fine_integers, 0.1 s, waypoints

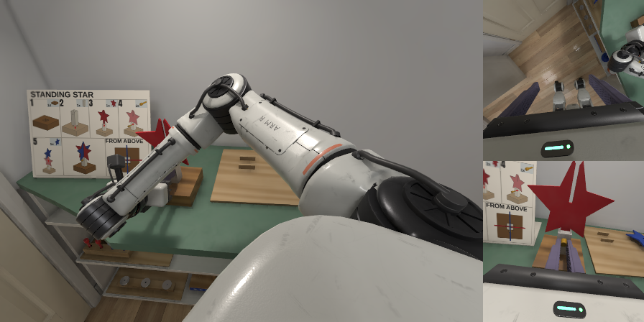R 549 -398 100, 38 -86 -35, -92 -40 0, 15. L 440 25 302, 0 0 -100, 0 -100 0, 128. Base. Head -60 35. Camera 114 -76 489, 41 -71 -57, -86 -50 0
54927,-39830,10022,18143,-11815,12572,1458,44011,2494,30210,31413,27,-6,12800,0,0,0,-10450,6104

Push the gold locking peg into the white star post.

55135,-40194,10027,18189,-11800,12687,1091,43989,2477,30190,31414,28,-6,12800,-4,8,0,-10424,6115
